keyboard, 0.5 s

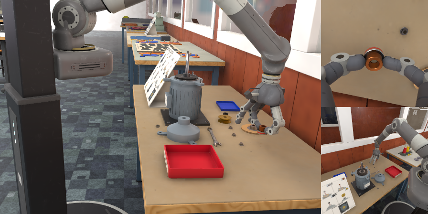R 381 402 1025, -1 100 1, -38 -1 93, 27, tips 0 -27 158, 30 104 171, 0 23 161, -30 105 171. Base. Camera 488, 1 31 95, 100 -4 0

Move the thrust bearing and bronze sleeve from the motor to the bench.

> f66 w1 x15
